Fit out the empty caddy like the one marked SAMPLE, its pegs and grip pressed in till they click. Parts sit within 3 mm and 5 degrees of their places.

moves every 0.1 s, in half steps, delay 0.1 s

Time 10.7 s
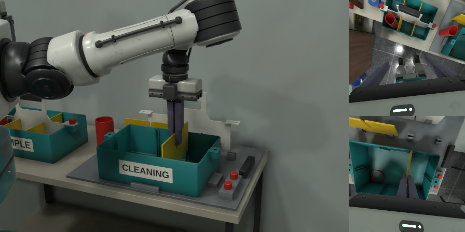C519 R500615503500600500593500462003e517525434 L378565513500600500600500507128e306510497

R500528500
R501514499
R500504500
hold
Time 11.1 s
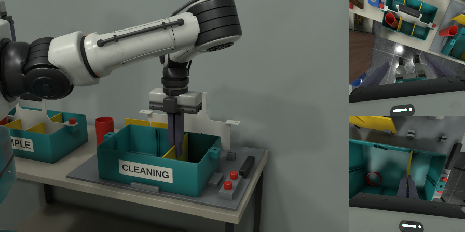C519 R500621503500600500593500462003e518527435 L378565513500600500600500507128e306510497

hold
hold
R500500500500500500533
hold
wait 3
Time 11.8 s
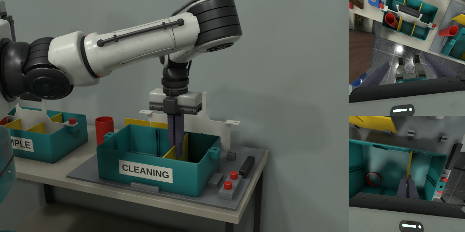C519 R500622503500600500593500462014e518527436 L378565513500600500600500507128e306510497

hold
hold
hold
R499486501
R498472504500502500500
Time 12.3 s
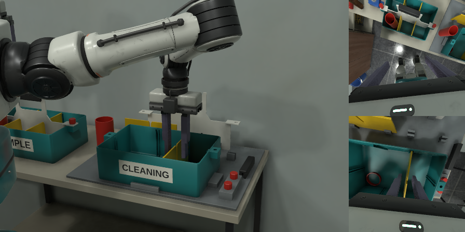C519 R500621503500600500593500462036e518527436 L378565513500600500600500507128e306510497

R495456515500514500500
R490448528500528500500
R482458540499540501500
R477472550499548501500
